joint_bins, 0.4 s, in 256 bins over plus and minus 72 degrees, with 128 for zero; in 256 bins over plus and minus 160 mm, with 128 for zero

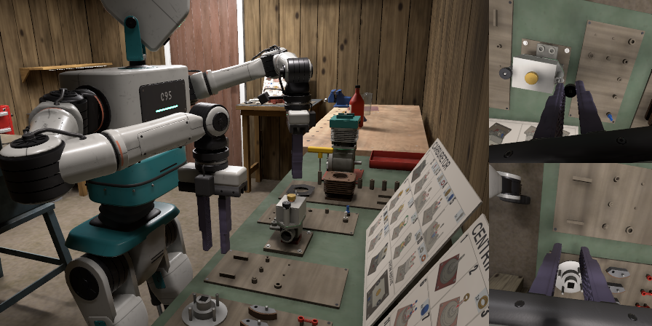R joints 80 54 -78 121 -93 96 -25, 385 -215 95, 0 0 -100, 100 3 0, 29. L joints 107 26 -99 93 -75 87 86, 468 95 165, 0 0 -100, -34 94 0, 18. Torso joints 395. Base. Camera 732 -863 480, -38 88 -28, 92 39 -3

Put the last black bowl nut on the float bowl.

128 128 128 128 128 128 128 57 130 122 124 123 131 125 193 16 128 128 128 128
